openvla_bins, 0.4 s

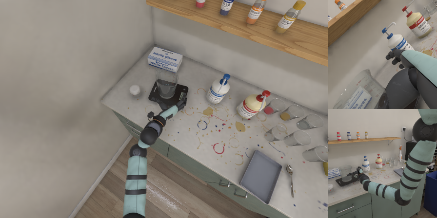R 25 -68 698, -11 -82 57, 99 -10 5, 96, tips 15 -34 109, 28 127 109, 5 128 111, -18 128 107, -44 120 88. Base. Camera 724, 0 -45 -89

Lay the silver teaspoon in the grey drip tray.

134 132 127 124 127 128 255 128 130 130 127 125 131 128 124 131 129 125 131 129 123 132 128 128 128
